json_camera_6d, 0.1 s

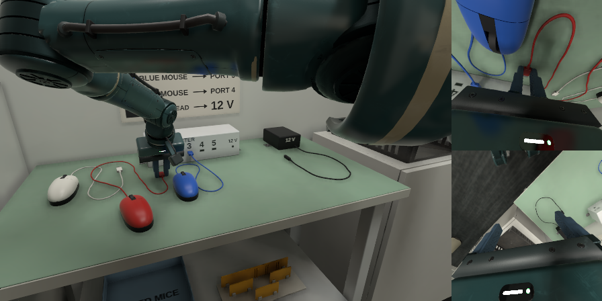R 375 -236 511, 0 93 36, -98 -6 16, 110. L -180 60 715, -16 70 69, -92 15 -36, 15. Base. Camera 327, 0 -93 -36
{"right": {"position": [0.375, -0.236, 0.511], "rotation": [-0.173, 0.355, -0.919, -0.985, -0.060, 0.162], "gripper": 0.110}, "left": {"position": [-0.180, 0.060, 0.715], "rotation": [0.356, 0.694, -0.626, -0.922, 0.149, -0.358], "gripper": 0.015}, "base": [0.000, 0.000, 0.000]}

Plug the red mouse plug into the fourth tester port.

{"right": {"position": [0.375, -0.236, 0.511], "rotation": [-0.173, 0.354, -0.919, -0.985, -0.059, 0.162], "gripper": 0.110}, "left": {"position": [-0.178, 0.061, 0.717], "rotation": [0.356, 0.693, -0.627, -0.922, 0.152, -0.355], "gripper": 0.000}, "base": [0.000, 0.000, 0.000]}
